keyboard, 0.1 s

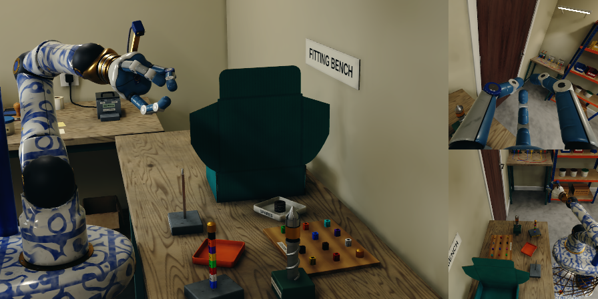R -110 244 1166, 66 8 -74, -73 26 -63, 18, tips 0 -8 147, 18 11 147, -18 11 147. Base. Camera 1554, -1 30 96, 100 3 0

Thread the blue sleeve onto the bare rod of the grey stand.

> d5 f2 s2 i1 q1 j1 x1
